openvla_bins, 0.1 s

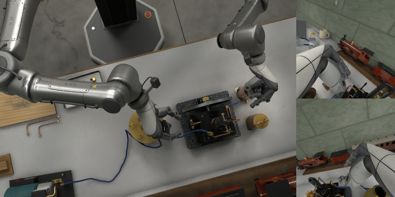R 91 83 908, 76 12 64, -6 99 -12, 17, tips 15 27 134, 16 74 135, 7 47 80, -11 44 71. L 359 20 1001, -27 82 50, -94 -34 4, 0, tips 23 -48 87, 20 -47 133, 7 -47 80, -11 -43 72. Camera 1322, 0 -12 -99

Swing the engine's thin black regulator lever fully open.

128 128 128 128 128 128 43 128 128 128 128 128 128 128 128 128 128 128 128 131 116 121 128 128 128 0 128 128 128 128 127 129 128 128 128 128 128 128
